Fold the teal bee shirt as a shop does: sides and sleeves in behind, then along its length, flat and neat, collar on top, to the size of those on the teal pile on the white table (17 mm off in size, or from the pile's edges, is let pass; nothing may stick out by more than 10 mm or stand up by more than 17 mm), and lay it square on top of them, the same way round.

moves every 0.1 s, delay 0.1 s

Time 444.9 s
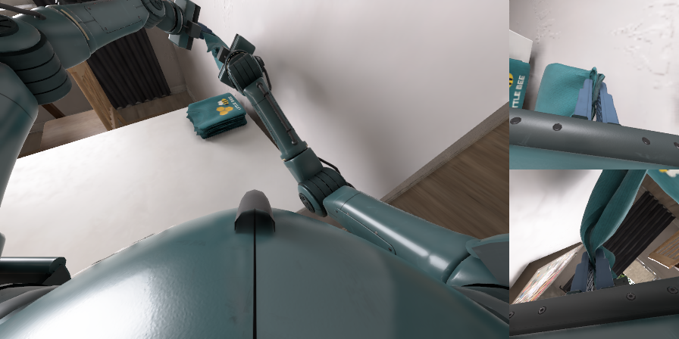C554 R480556399473518594447579469007e535582296 L461552428544546577544414526007e421526312 E500554

hold
hold
hold
hold
hold
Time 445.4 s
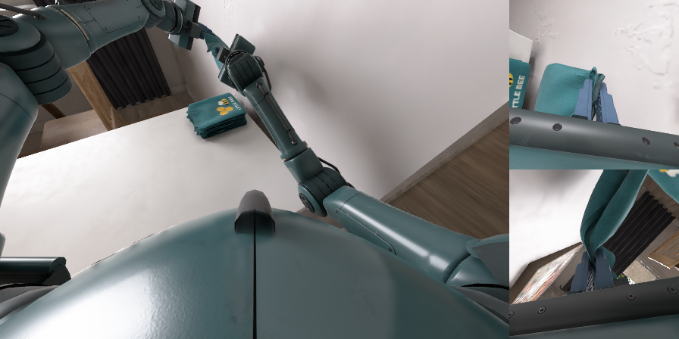C554 R480556399473518594447579469007e535582295 L461552428544546577544414526007e421526312 E500554

hold
hold
hold
hold
hold
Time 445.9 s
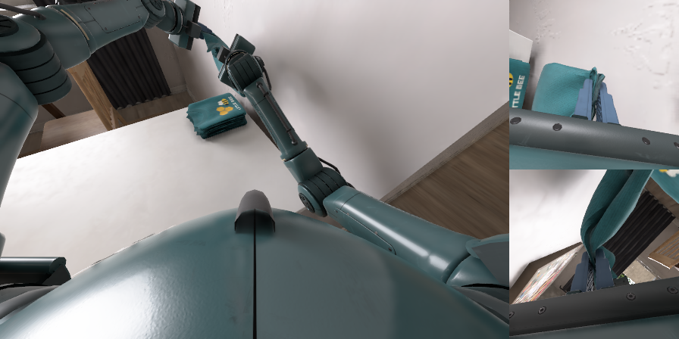C554 R480556399473518594447579469007e535582295 L461552428544546577544414526007e421526312 E500554

hold
hold
hold
hold
hold
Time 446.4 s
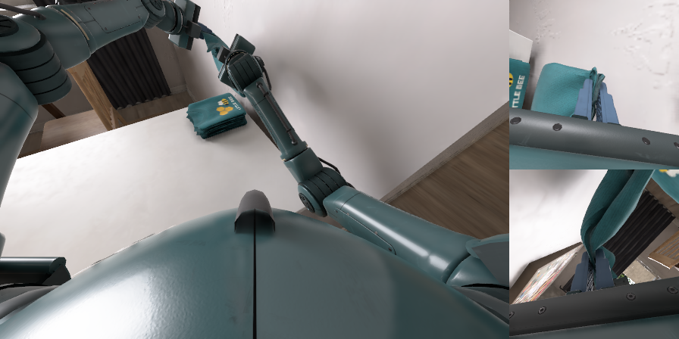C554 R480556399473518594447579469007e535582296 L461552428544546577544414526007e421526312 E500554

hold
hold
hold
hold
R500502500 L500502500
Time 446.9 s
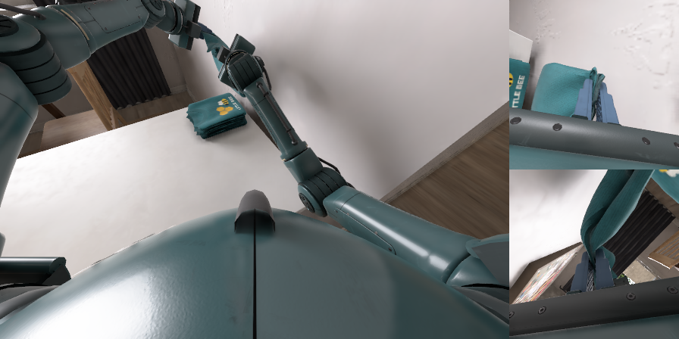C554 R480556399473518594447579469007e535582295 L461552428544546577544414526007e421526312 E500554

R500509500e500509500 L500509500e500509500
R500518500e500518500 L500517500e500518500
R500523500e500522500 L500523500e500522500
R500522500e500522500 L500522500e500521500
R500519500e500521501 L500519500e500520500
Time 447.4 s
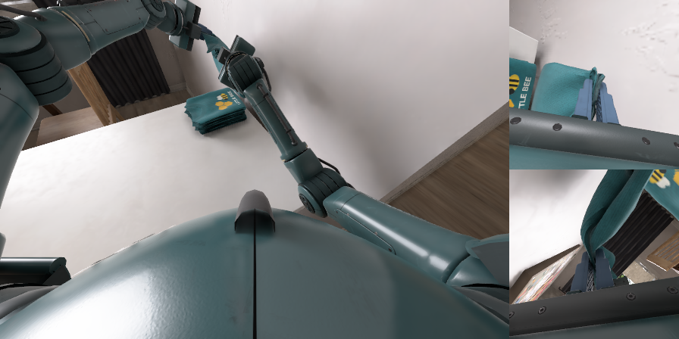C554 R480556399473518594447579469007e535583295 L461553428544546577544414526007e421526312 E500554

R500513500e500515501 L500512500e500514500
L500504500
hold
hold
hold
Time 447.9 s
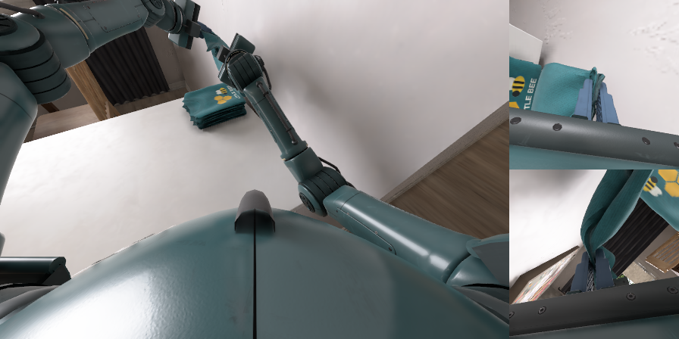C554 R480555399473518594447579469007e535582296 L461552428544546577544414526007e421525312 E500554

hold
hold
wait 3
R502500502 L502500502
R504500505499501500500e505496505 L503500505501500499500
R506501507498502499500e507493507 L505501507
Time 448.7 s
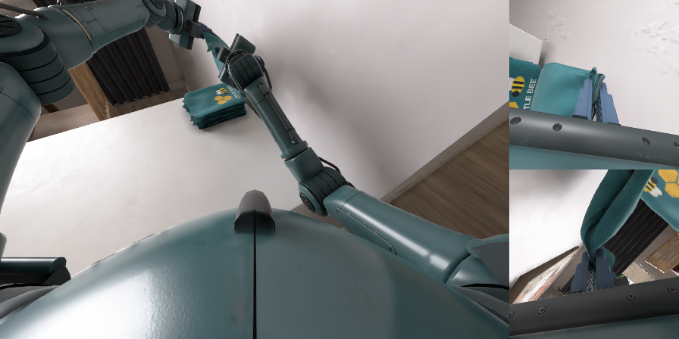C554 R480556400473519595446579469007e536582297 L462552429544545578544414525007e423526313 E500554

R507502507498503499500e507493507 L505503507501500499500
R505504505499502499500 L504505505501500499500
R503505502499502499500 L502506503501500499500
R501504500 L501504501501500499500
hold
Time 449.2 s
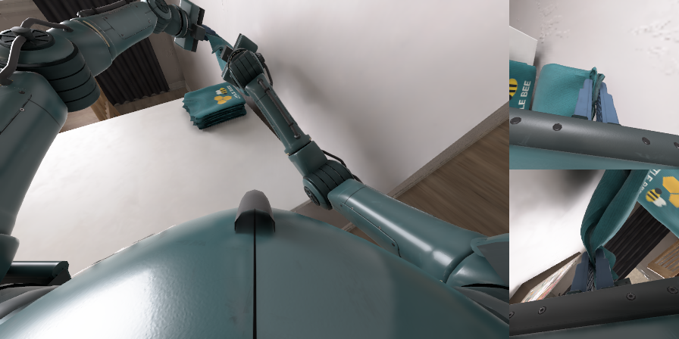C554 R483557402477521595447579469007e538580298 L464554431545543578542412524007e428530314 E500554

R500500500
hold
hold
hold
hold
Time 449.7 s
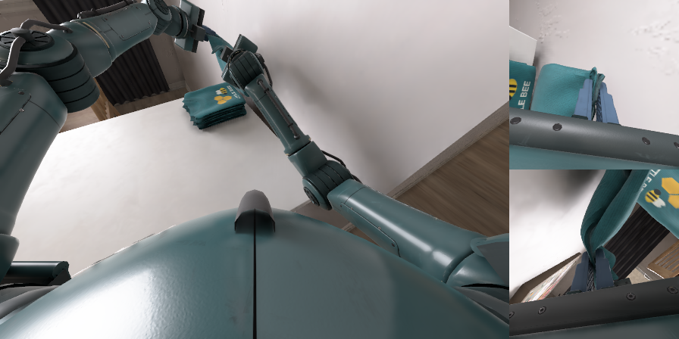C554 R483557403477521595447579469007e538580298 L464554431545543578542412524007e427530314 E500554

hold
hold
R500503500 L500503500
R500507500501500500500 L500507500
R500511500501500499500 L499511499500500499500
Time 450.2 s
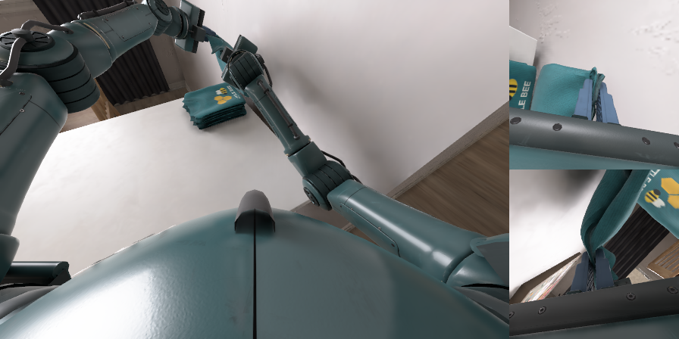C554 R482559403477521595447579470007e538581298 L464555431545543578542412524007e427531314 E500554

R499513499 L499513499
R497513498500499498500 L497513498
R495512497501498497500 L494511497501500499500
R492509495501498497500 L490510494
R488508493500498496500 L488510492
